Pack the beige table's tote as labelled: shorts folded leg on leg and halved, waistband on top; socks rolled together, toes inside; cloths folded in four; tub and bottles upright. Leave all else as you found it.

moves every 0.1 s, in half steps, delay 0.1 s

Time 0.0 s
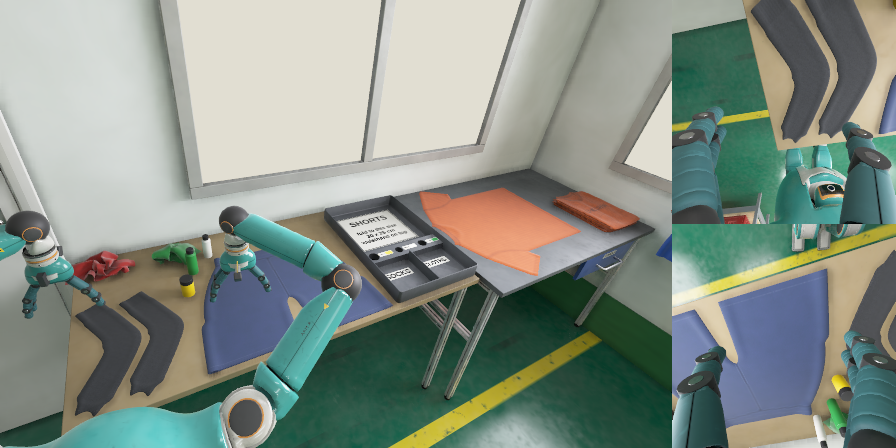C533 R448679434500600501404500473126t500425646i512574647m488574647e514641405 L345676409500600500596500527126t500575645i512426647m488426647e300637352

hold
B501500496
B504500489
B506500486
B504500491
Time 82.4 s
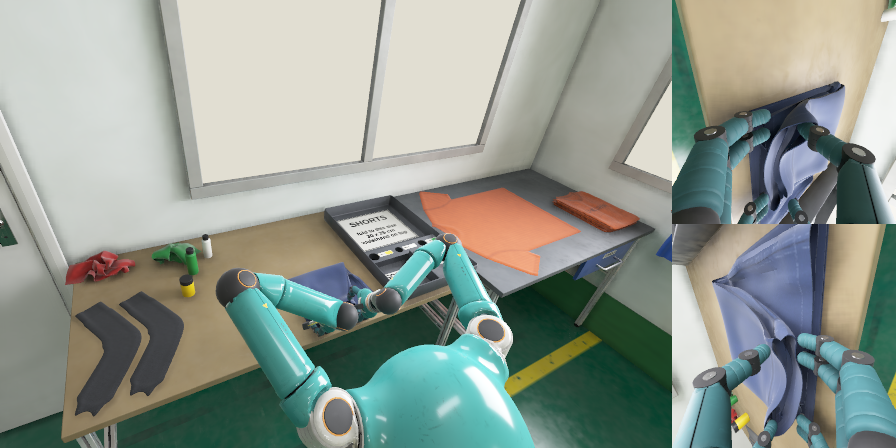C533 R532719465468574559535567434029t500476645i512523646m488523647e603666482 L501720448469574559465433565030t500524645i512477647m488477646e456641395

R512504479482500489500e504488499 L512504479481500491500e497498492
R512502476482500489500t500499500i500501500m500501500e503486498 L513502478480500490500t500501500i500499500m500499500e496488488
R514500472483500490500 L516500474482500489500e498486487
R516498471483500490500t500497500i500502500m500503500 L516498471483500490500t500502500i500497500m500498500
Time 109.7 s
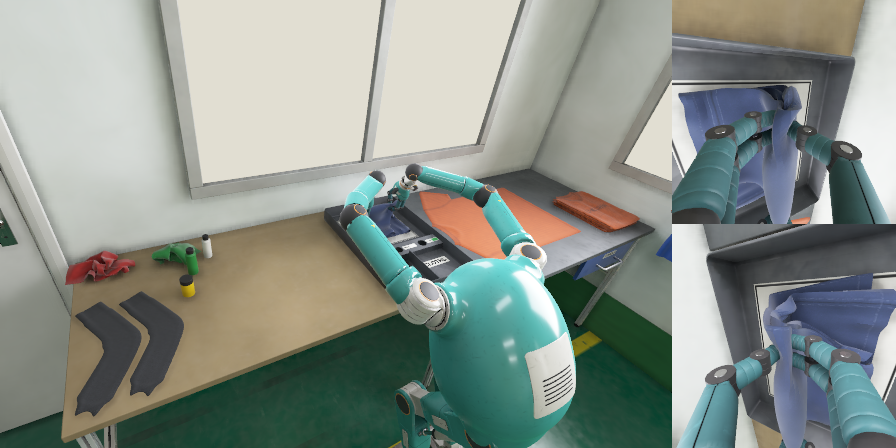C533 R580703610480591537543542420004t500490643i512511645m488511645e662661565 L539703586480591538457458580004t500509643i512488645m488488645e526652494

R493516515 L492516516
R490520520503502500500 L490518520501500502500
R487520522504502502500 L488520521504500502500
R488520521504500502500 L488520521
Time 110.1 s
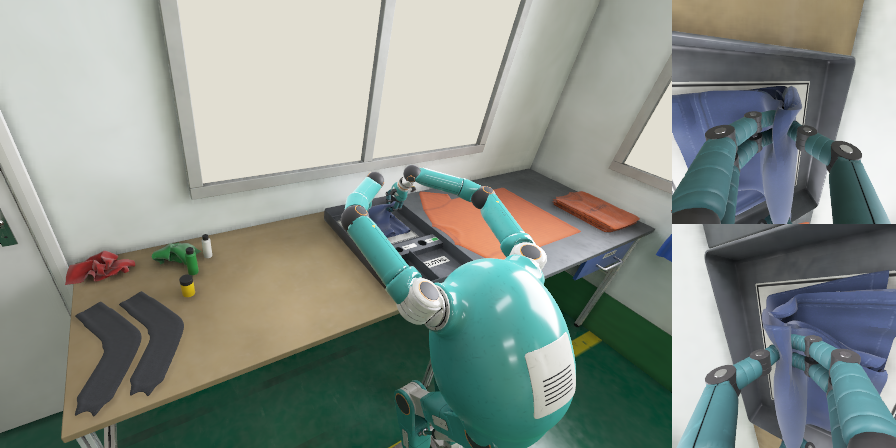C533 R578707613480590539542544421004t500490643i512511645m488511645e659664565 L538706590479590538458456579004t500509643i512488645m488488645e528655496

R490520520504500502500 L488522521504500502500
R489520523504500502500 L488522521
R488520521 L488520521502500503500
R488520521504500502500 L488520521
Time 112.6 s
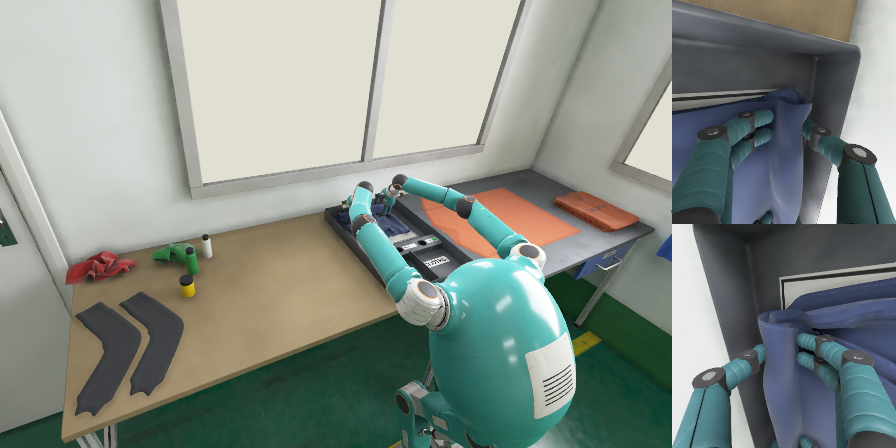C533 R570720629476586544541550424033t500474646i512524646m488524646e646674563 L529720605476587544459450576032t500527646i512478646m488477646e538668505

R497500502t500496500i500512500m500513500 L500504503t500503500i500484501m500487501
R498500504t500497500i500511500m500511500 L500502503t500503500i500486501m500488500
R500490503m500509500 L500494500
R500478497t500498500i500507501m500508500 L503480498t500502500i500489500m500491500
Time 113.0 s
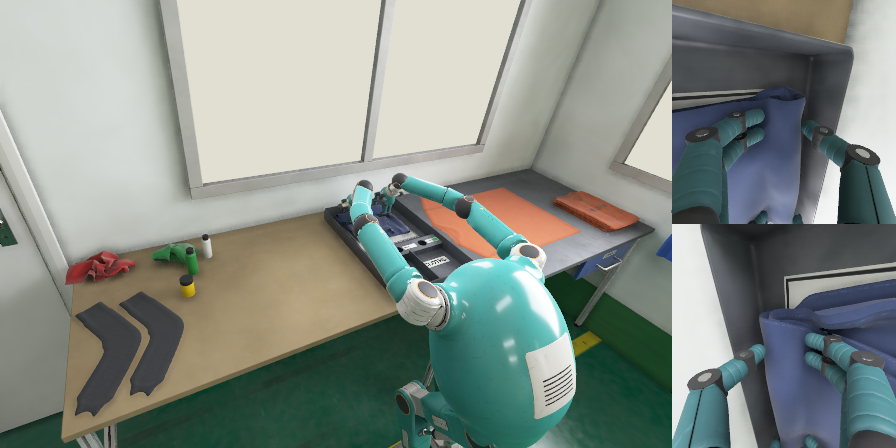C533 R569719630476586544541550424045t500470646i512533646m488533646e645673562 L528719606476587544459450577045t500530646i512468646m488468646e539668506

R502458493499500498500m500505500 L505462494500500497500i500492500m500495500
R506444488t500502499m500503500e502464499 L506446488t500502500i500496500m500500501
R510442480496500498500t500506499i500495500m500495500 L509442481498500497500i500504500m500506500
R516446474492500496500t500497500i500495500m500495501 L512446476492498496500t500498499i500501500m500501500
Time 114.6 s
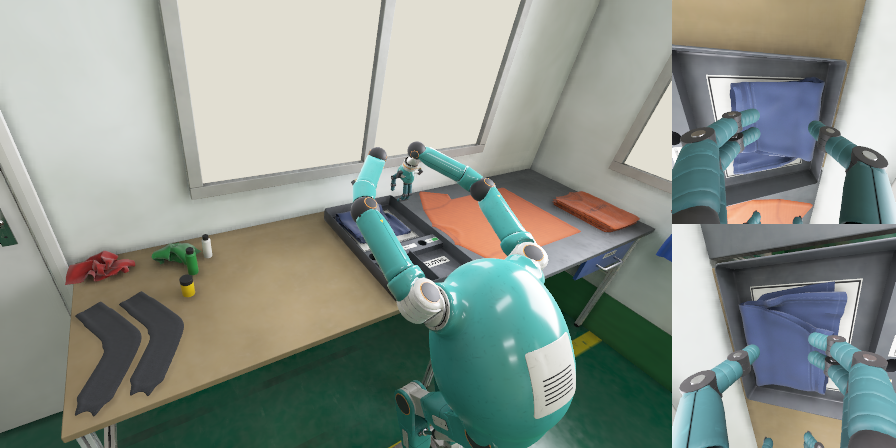C533 R584682601489597521546524414054t500464645i512535647m488535647e655650561 L543682579489597521454476585054t500536645i512465647m488465647e534645495

R518478467491500494500 L518480467491500494500
R512486479 L512488479495500496500
R504494492496500498500 L504496492496500498500
R502500499
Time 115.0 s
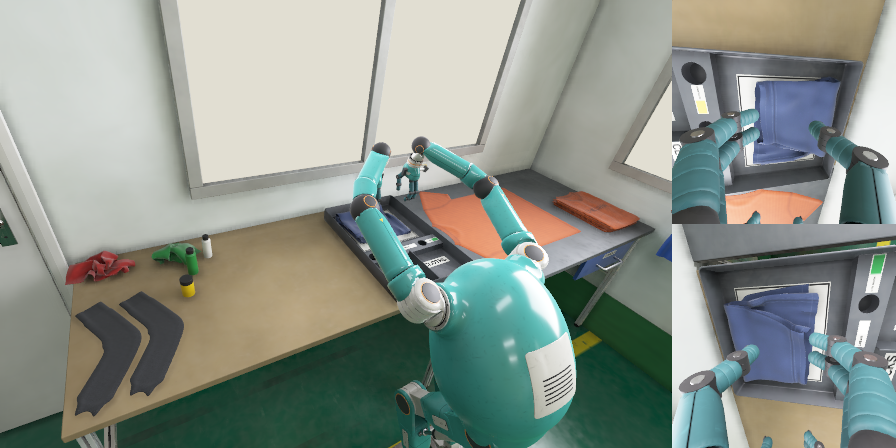C533 R588678595492598516546518413055t500464645i512536647m488535647e657648560 L546679572492598516453482587055t500537645i512465647m488465646e533643494

hold
R500500500 L500500500
hold
hold
hold
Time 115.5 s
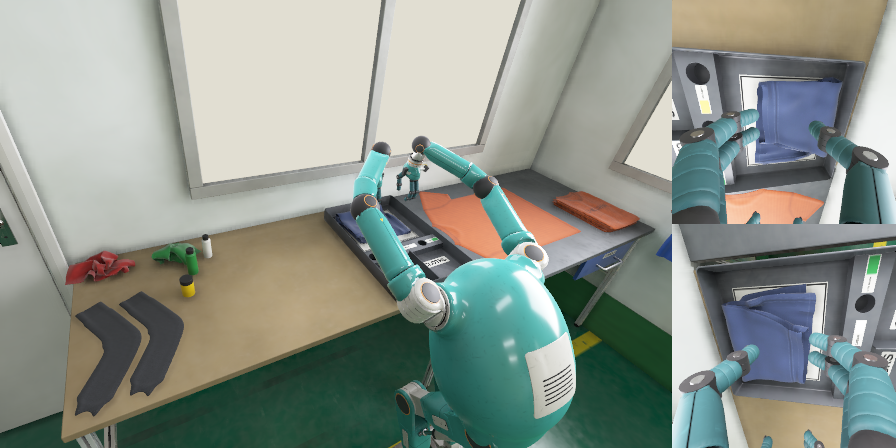C533 R588678595492599515546517413055t500464645i512536647m488535647e657648560 L547678572492599515453483587055t500537645i512465647m488465646e534643494

R498500501
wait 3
B500501500
B500503500
B500506501
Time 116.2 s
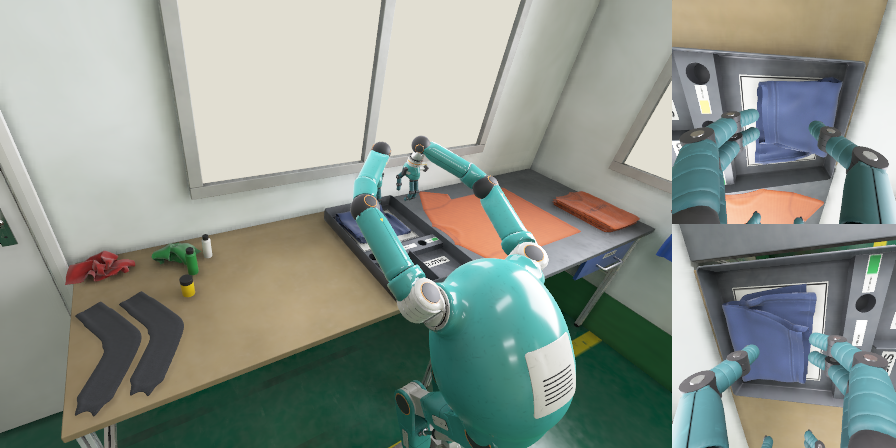C533 R587678595492599515546517413055t500464645i512536647m488535647e656648560 L546678572492599515453483587055t500537645i512465647m488465646e533643494

B501509501
B501512502
B501515502
B501518502
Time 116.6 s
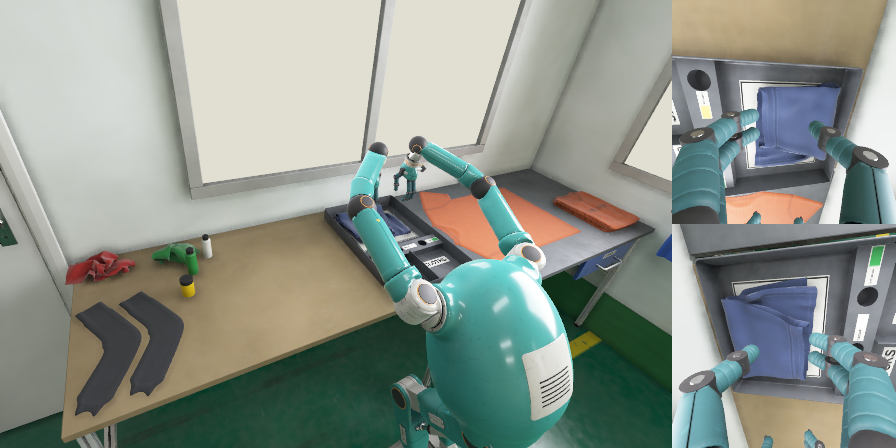C533 R583678593492599515547517413055t500464645i512536647m488535647e651648558 L542678570492599515453483587055t500537645i512465647m488465646e528643491

B502520502
B502523503
B502526504
B502528504
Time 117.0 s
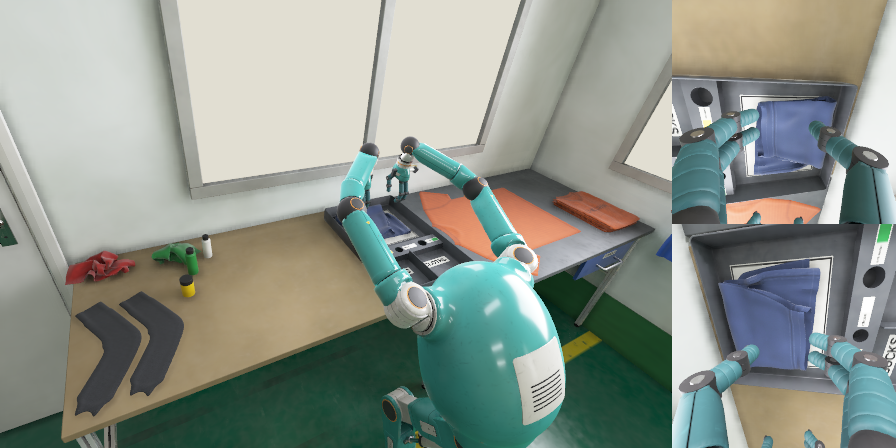C533 R571678588492599515547517414055t500464645i512536647m488535647e640648554 L530678565492599515452483586055t500537645i512465647m488465646e518643486

B502529504
B502531504
B502533504
B502535504
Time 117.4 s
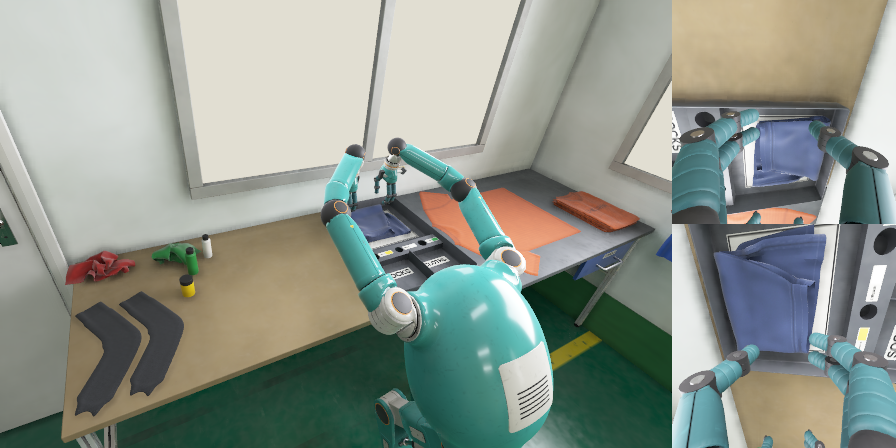C533 R559678582492599515548517414055t500464645i512536647m488535647e626648548 L518678559492599515451483586055t500537645i512465647m488465646e505643479

B502537504
B502537505
B503538505
B503538505
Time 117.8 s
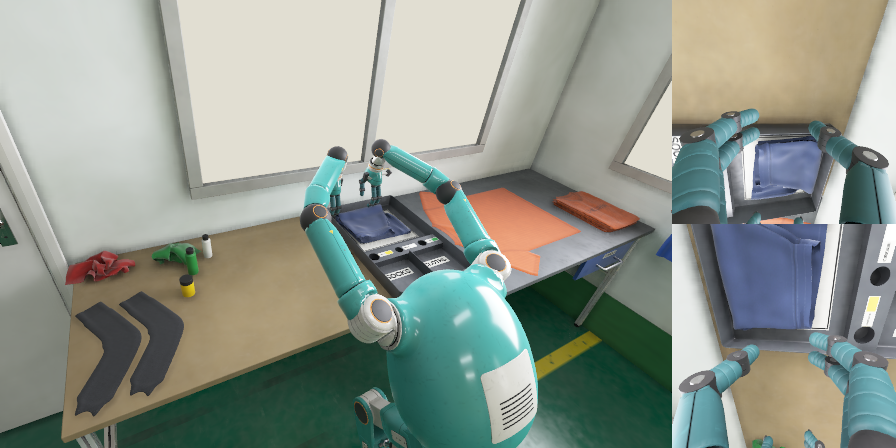C533 R540678573492599515550517415055t500464645i512536647m488535647e609648541 L499678549492599515450483585055t500537645i512465647m488465646e490643470

B503538505
B502539505
R500500500 B502539505
B503538505
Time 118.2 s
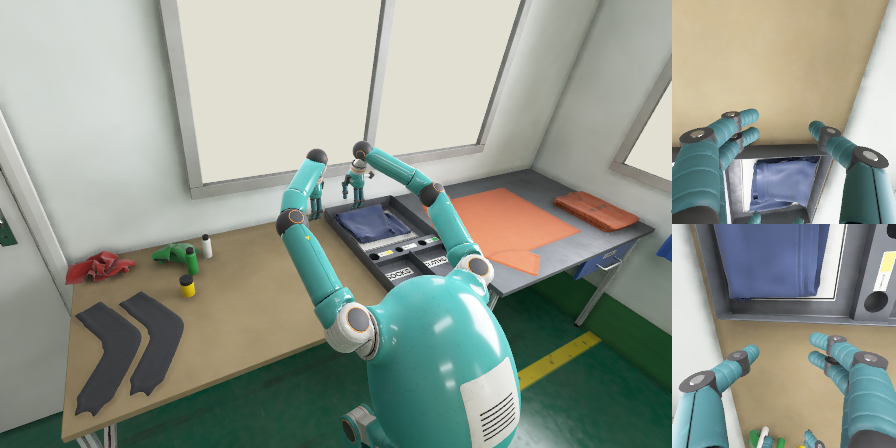C533 R524678566492599515551517416055t500464645i512536647m488535647e592648534 L484678541491599515449483584055t500537645i512465647m488465646e473643461

B503537504
B502536504
B502535505
B502534505
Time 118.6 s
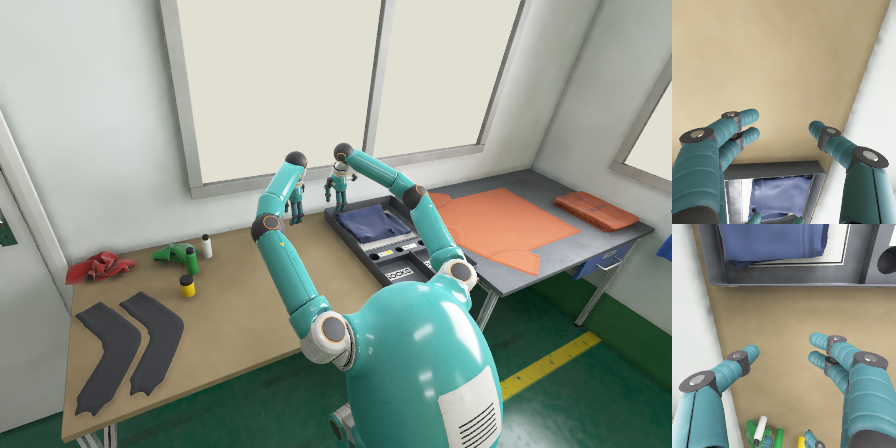C533 R507678557491599514552517416055t500464645i512536647m488535647e576648526 L467679532491599515447483583055t500537645i512465647m488465646e458643452

B502532504
B502530503
B502528503
B502526504
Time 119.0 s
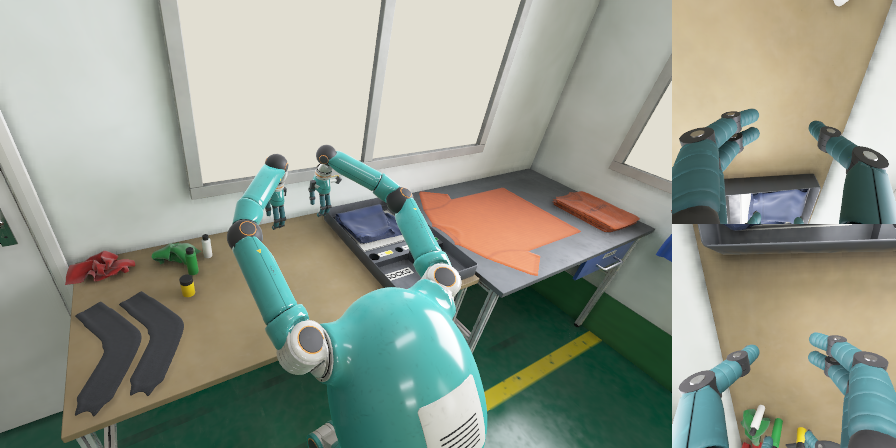C533 R493678550491599514553517417055t500464645i512536647m488535647e562648520 L454678524491599515446483583055t500537645i512465647m488465646e446643444

B502524504
B502522503
B501519502
B501516502
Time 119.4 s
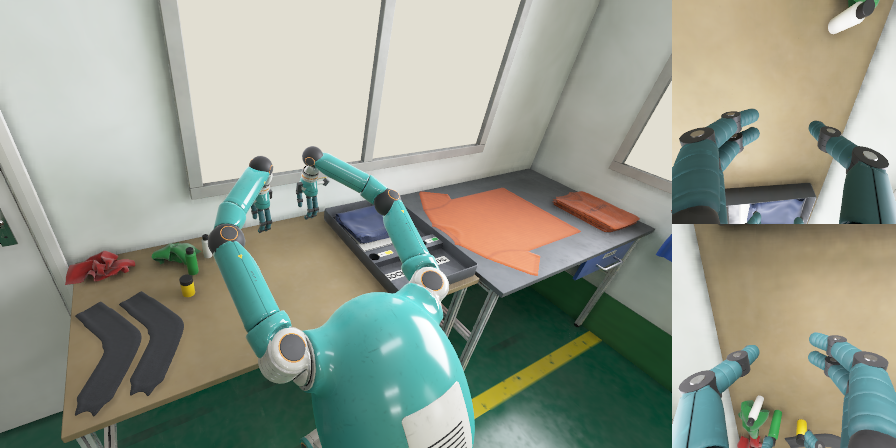C533 R481678544491599514554517418055t500464645i512536647m488535647e553648515 L442679517491599515446483582055t500537645i512465647m488465646e437643438

B501513501
B501510501
B500507501
hold
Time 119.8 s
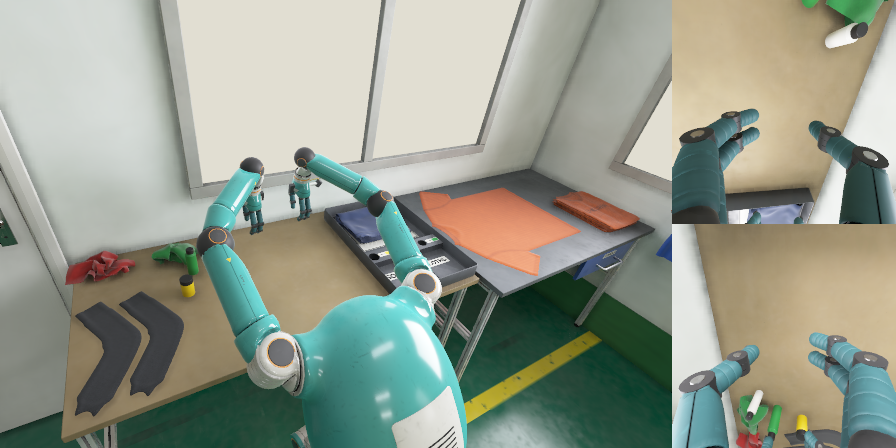C533 R477678541491599514554517418055t500464645i512536647m488535647e548648513 L438679515491599515445483582055t500537645i512465647m488465646e432643435

B501502501
B503504506
B505508513
B508513521
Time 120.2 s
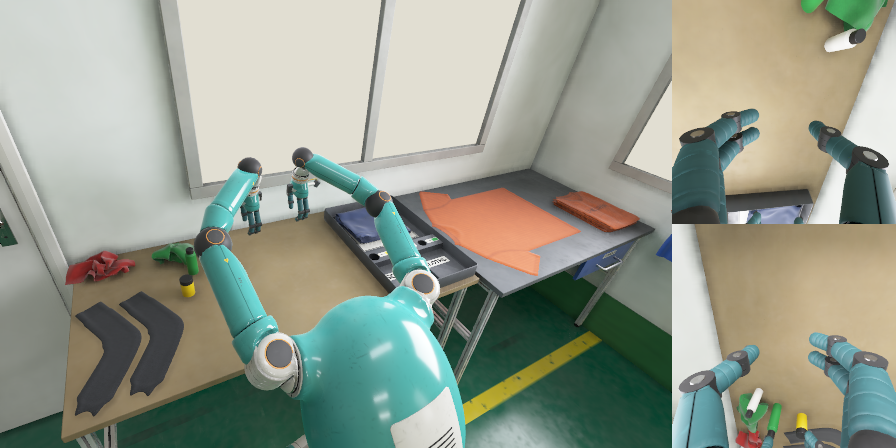C533 R472678540490599514556517419055t500464645i512536647m488535647e544648513 L434678513490599514444483581055t500537645i512465647m488465646e429643433

B511519528
B514523534
B516526540
B518530546
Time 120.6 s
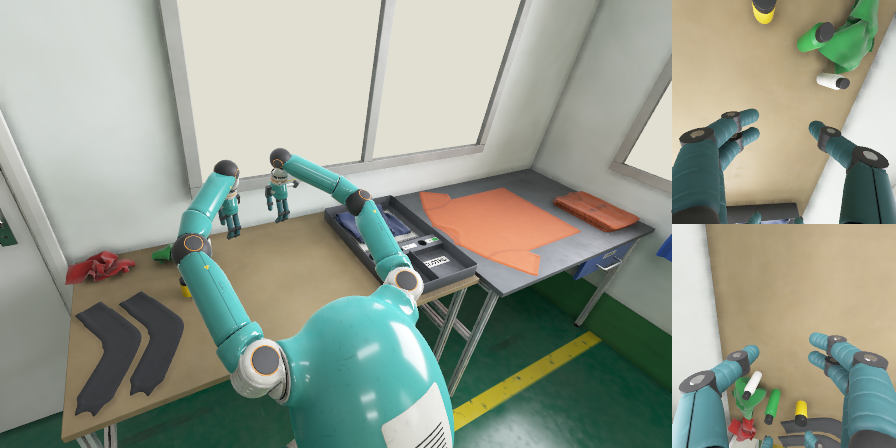C533 R449678533489599513563517424055t500464645i512536647m488535647e519648512 L414678503489598514437483576055t500537645i512465647m488465646e414643421

B519533550
B520535553
B521536556
B522537557
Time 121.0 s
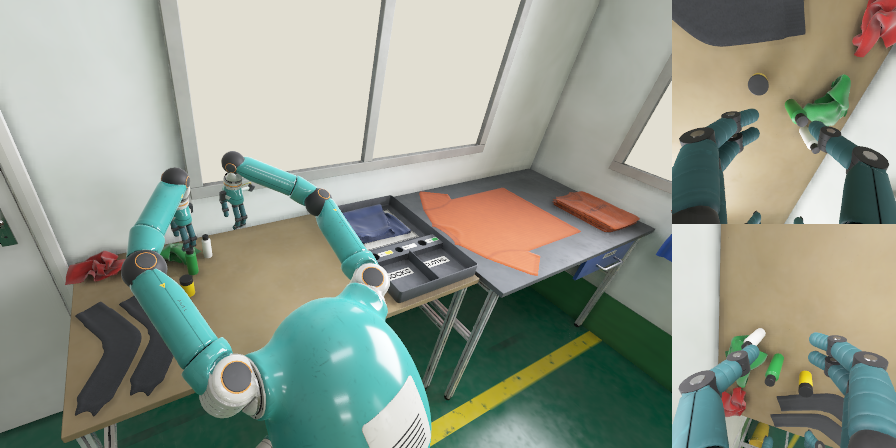C533 R405678512487599511575517436055t500464645i512536647m488535647e482648505 L376678476487599511424483563055t500537645i512465647m488465646e393643398

B522537557
B521537556
B520536554
B520534551
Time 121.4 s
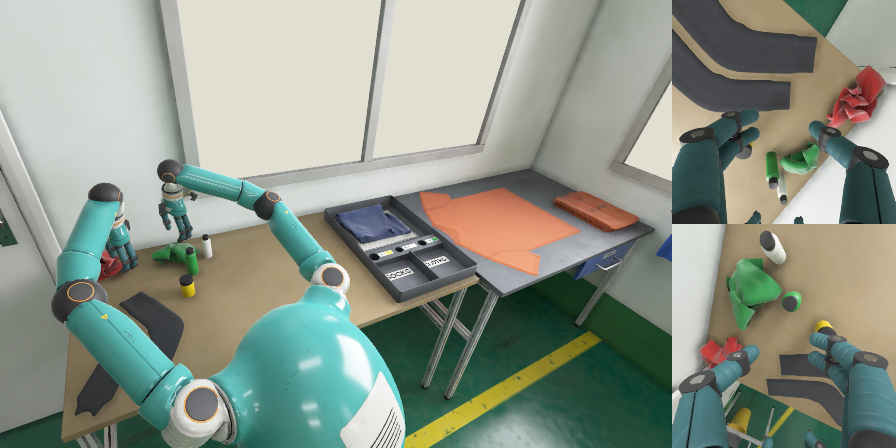C533 R371678489486599509584517449055t500464645i512536647m488535647e444648492 L347679449486599509416483551055t500537645i512465647m488465646e374643371

B518531547
B516527543
B515524538
B513520531
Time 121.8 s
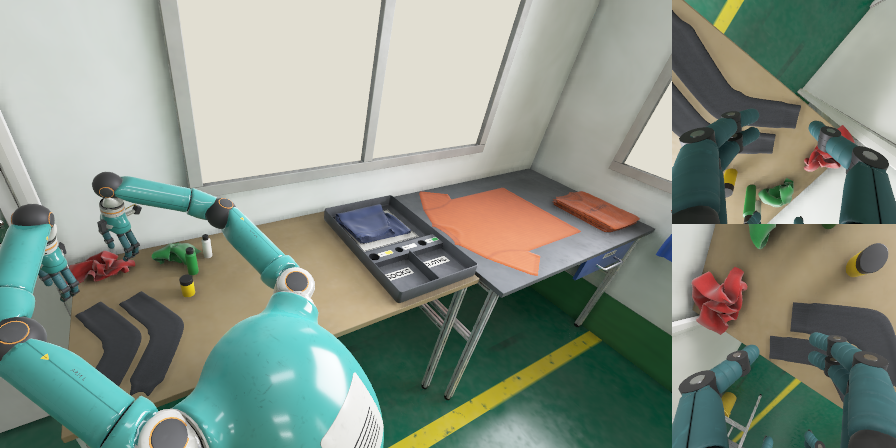C533 R341678460485599507591517462055t500464645i512536647m488535647e416648477 L324678416484599507409483537055t500537645i512465647m488465646e364643348

B510516524
B506511517
B503505509
hold
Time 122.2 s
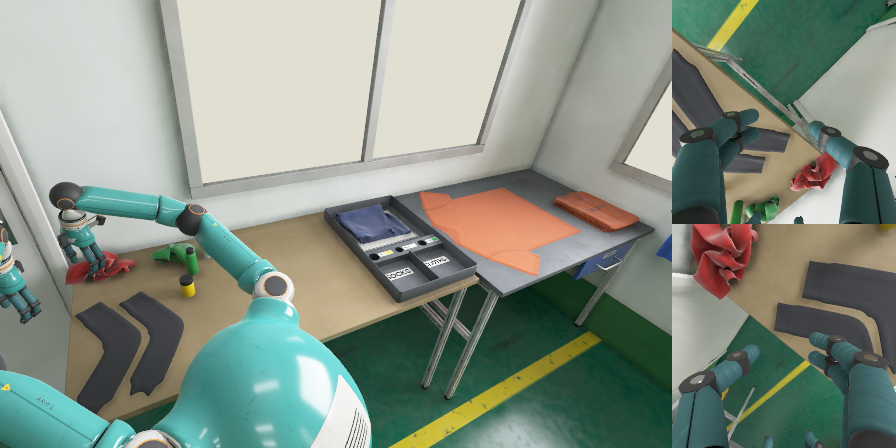C533 R332678449484599506593517467055t500464645i512536647m488535647e405648470 L316679404484599506407483532055t500537645i512465647m488465646e360643338

hold
hold
hold
hold
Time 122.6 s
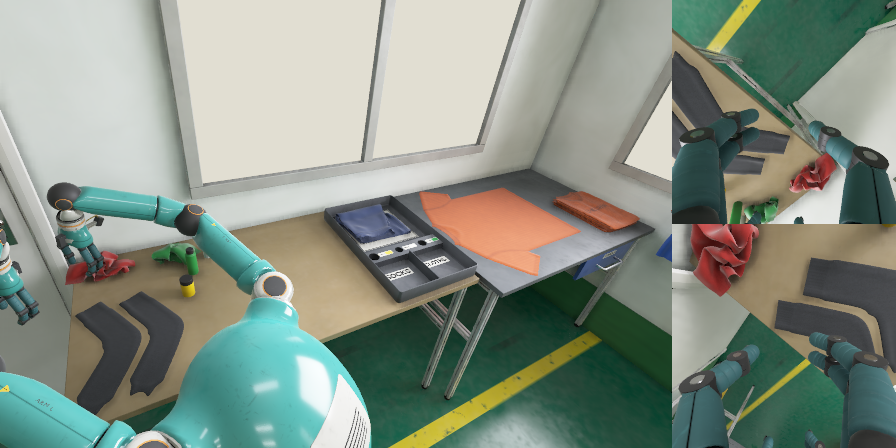C533 R332678449484599506593517467055t500464645i512536647m488535647e406648470 L317678405484599506407483532055t500537645i512465647m488465646e361643338

hold
hold
R504506505499502498500 L516502498499506498500
R507512510498504497500i500499500 L535506494498514497500
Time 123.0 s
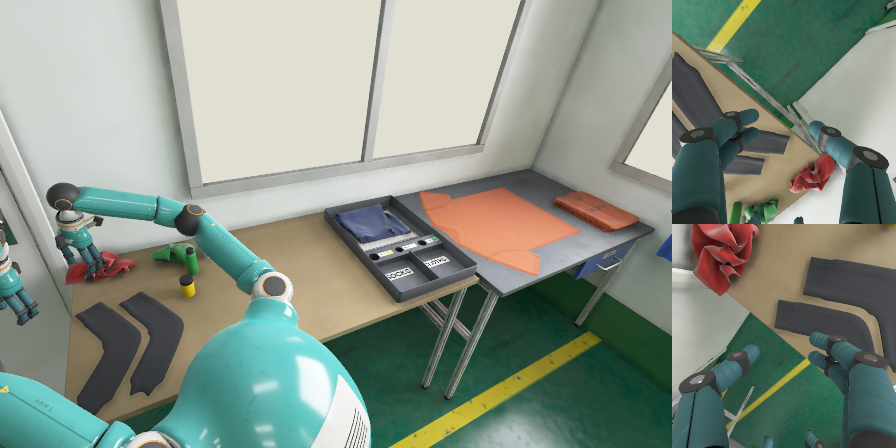C533 R332679450485599505593516466055t500464645i512536647m488535647e406649470 L319679404485599506408484535055t500537645i512465647m488465646e360643337

R512518516499506496500 L554512493498522497500
R514524519498506494500t500501500m500499500 L567516490496530495500t500499500i500501500m500501500
R514528522497506492500 L573518488495532494500
R513528521497508492500 L573518488495532494500
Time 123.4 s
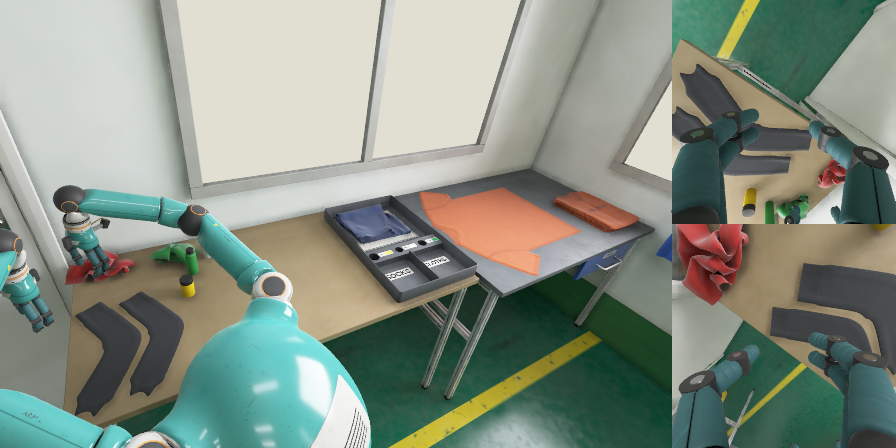C533 R335684454490599504592511462054t500464645i512535647m488535647e407651474 L334683402489599506417488555054t500536645i512465647m488465647e359643329

R514528519498508494500t500504499i500496499m500497499 L572520490496532495500t500496500i500503500m500503500
R514528519496506495500t500502500i500498500m500498500 L572524490495532494500t500499500i500501500m500501500
R514528519495508494500t500503500i500497500m500497500 L569526489495530494500t500496500i500503500m500503500
R513530518497508492500t500499500i500500501m500500501 L569526489494530495500t500499500i500501500m500501500
